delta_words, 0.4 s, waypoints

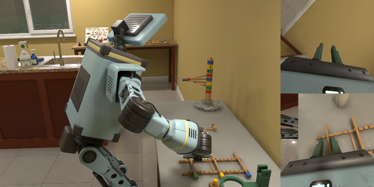R 216 672 969, -2 73 68, 100 1 2, 27. L -186 467 2153, 83 38 41, 15 -86 48, 27. Base. Camera 732, -1 34 94, 100 3 0

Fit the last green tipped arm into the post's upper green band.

R down 42 away 8 cw 1 L right 0 B500500500
